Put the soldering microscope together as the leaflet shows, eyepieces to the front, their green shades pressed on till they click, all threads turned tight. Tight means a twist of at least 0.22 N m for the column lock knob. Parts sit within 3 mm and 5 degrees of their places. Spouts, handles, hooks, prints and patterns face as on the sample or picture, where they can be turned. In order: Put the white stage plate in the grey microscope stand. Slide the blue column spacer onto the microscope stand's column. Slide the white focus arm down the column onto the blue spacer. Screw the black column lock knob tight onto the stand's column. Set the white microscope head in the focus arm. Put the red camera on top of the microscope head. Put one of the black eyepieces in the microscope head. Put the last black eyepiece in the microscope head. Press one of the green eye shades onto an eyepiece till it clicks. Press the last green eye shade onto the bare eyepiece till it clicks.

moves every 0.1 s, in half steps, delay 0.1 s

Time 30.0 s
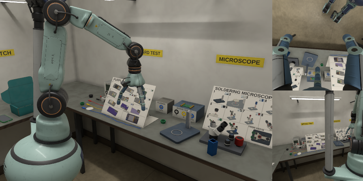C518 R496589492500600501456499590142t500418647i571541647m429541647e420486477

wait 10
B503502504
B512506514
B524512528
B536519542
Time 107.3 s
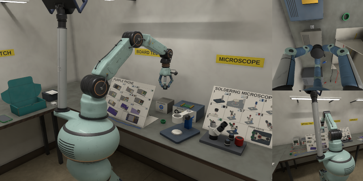C518 R554613633501600501405501470033t500476646i519512646m477513646e496521574

B476462514
B475461515
B475460515
B475460515
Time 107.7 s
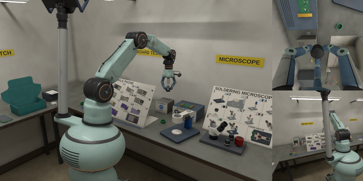C518 R557613621501600501406501466033t500476646i519512646m477513646e500521562

B475460514
B475459515
B475460515
B475460515
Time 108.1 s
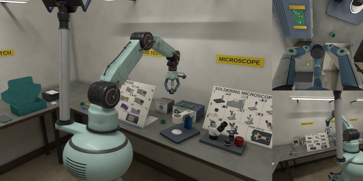C518 R562613607501600501407501462033t500476646i519512646m477513646e508521546

B475460514
B475461514
B476462514
B477463514
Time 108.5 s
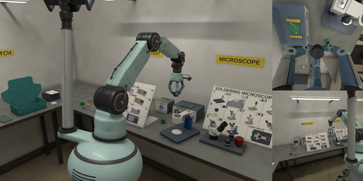C518 R567613594500600501409501458033t500476646i519512646m477513646e515521530

B478464513
Rt499520491i478487488m527483484 B478465513
B479467512
B480468512
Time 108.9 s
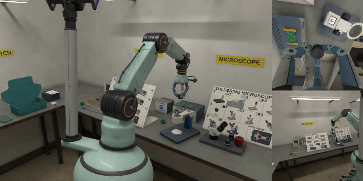C518 R573613580500600501411501454033t500476646i519512646m477513646e525521513

B481470511
B482472510
B483474510
B485476509
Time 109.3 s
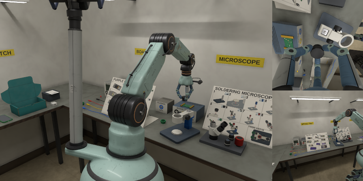C518 R577613572500600501413501452033t500476646i520512646m477513646e530521504

B487478508
B488481507
B489483506
B491486505
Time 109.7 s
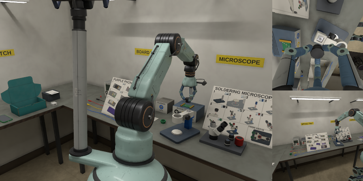C518 R581613565500600501414501449033t500476646i520512646m477513646e536521496

B492488505
B494491504
B496493503
B497496501
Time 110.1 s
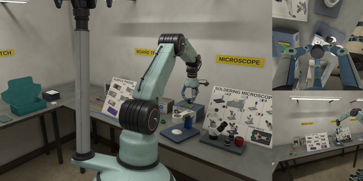C518 R583613561500600501415501448033t500476646i520512646m477513646e539521491

hold
hold
Rt499520490
hold
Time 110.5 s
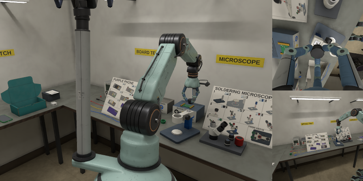C518 R583613560500600501415501448033t500476646i520512646m477513646e539521490

hold
hold
hold
R500506502500498500500
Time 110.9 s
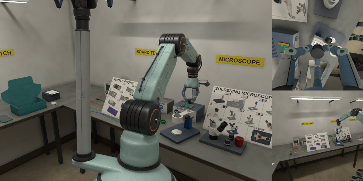C518 R583613560500600501415501448033t500476646i520512646m477513646e539521490

R499514506500496500500
R500524508500492500500
R500530508500490500500
R499524506500492500500
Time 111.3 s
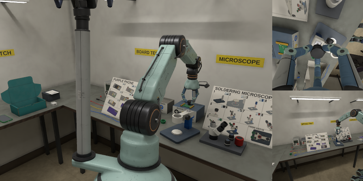C518 R583617561500600501417501444033t500476646i520512646m477513646e540522492

R499516504
R500508500
hold
Rt499520490i479488488m527483483
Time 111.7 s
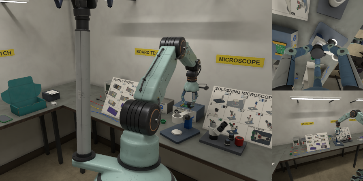C518 R583620562500600501418501442033t500476646i520512646m477513646e540525493

Rt499520490
Rt499520490
Rt499520491m526483484
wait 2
R498508500500500502500
R494518499
R494522499
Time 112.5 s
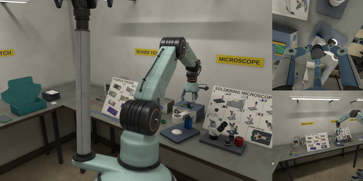C518 R583621562500600501418500442033t500476646i520512646m477513646e540525493

R496522499
R498520500
R500514500
R500508500
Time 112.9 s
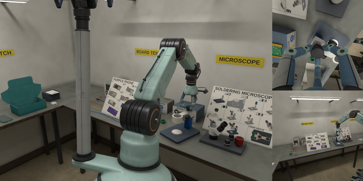C518 R582626562499600501418500442033t500476646i520512646m477513646e541526494

hold
hold
R500500500500528502500
R500500500500560502500
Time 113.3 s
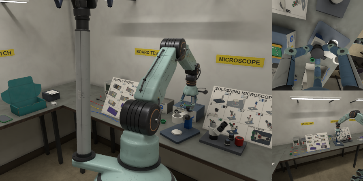C518 R582626561499600501414500449033t500476646i520511646m477513646e541526494

R498500500500588500500t499520491i479489489m527482483
R498500500500604500500t499520490
R498500502498612500500t499520491
R498500502498616502500t499520490m526482483
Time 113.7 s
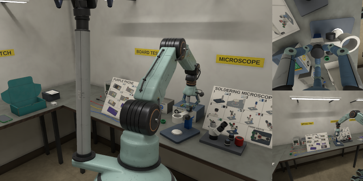C518 R582626561499600501402499519033t500476646i520511646m478513646e541526494

R500500502500616502500t499520490
R500500502500616500500t499520490
R500500502500618500500
R500500502500616500500
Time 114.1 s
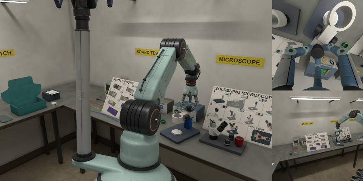C518 R581626562499600501452499588033t500476646i521511646m478513645e541526494

R500500502500616500500
R500500502500614500500
R500500502500616500500
R502500502502616502500
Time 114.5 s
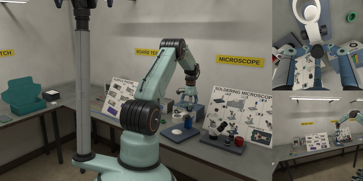C518 R581626562500600501524499597033t500476646i521511646m478513645e540526494

R502500502502618500500t499520491i477490489m525481484
R502500502500616500500
R502500502500616500500
R502500500500616500500t499520491m524482485
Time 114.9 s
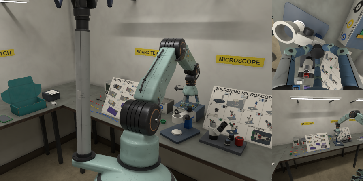C518 R581626562500600501590500544033t500476646i520511646m478513645e540526494

R502500500500616500500
R502500500500616502500
R502500500500616502500
R502500500500616500500
